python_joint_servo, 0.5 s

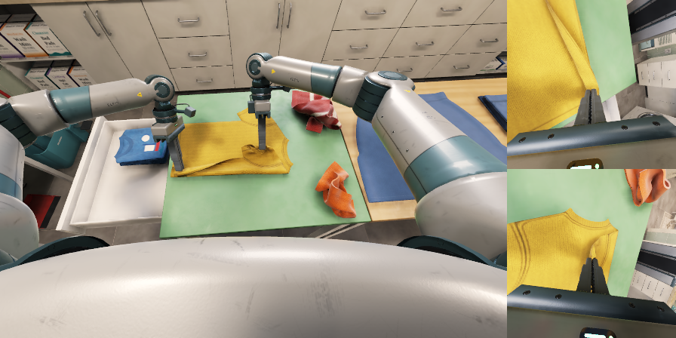R joints 70 12 -87 73 -81 101 -30, 520 -31 862, -55 -4 -84, -84 -4 55, 3. L joints 67 46 -90 101 -81 95 -38, 437 262 852, -54 -3 -84, -84 6 54, 2. Torso joints 763. Base. Head 0 63. Camera 120 1 1468, 45 0 -89, 0 -100 0
right.servo_j([1.220, 0.217, -1.524, 1.278, -1.407, 1.756, -0.530])
right.gripper.move(0.003)
left.servo_j([1.176, 0.803, -1.563, 1.755, -1.410, 1.653, -0.664])
left.gripper.move(0.002)
torso.move(0.763)
base.move(0.000, 0.000, 0.000)
head.move(-0.001, 1.101)

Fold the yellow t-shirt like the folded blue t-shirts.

right.servo_j([1.216, 0.179, -1.546, 1.159, -1.393, 1.758, -0.601])
right.gripper.move(0.000)
left.servo_j([1.172, 0.782, -1.568, 1.706, -1.393, 1.669, -0.667])
left.gripper.move(0.004)
